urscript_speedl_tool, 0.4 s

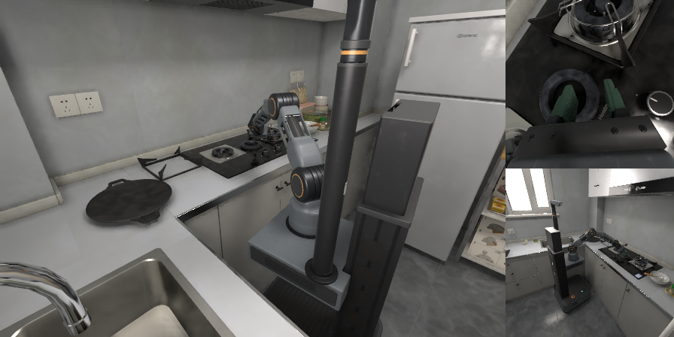R 35 452 1349, 12 67 73, 98 1 -17, 45. Base. Camera 512, -1 44 90, 100 1 0

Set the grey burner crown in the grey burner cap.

speedl(in_tool([-0.048, 0.005, 0.071, 0.00, 0.00, 0.00]), a=5)
rq_move(133)
set_base([0.000, 0.000, 0.000])
